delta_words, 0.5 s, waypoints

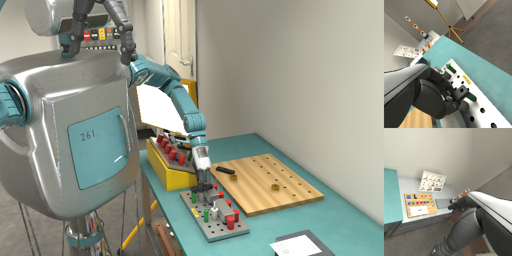R -141 106 597, 0 100 0, 84 0 -54, 96, tips 15 -12 123, 21 106 124, 4 106 125. L 22 686 1186, 0 100 -1, -33 1 94, 14, tips 15 -32 124, 24 -61 125, 6 -61 125. Base. Camera 767, -1 37 93, 100 2 0

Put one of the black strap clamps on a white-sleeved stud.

R right 0 L down 4 open 1t500502500i500499500m500499500 B500500500
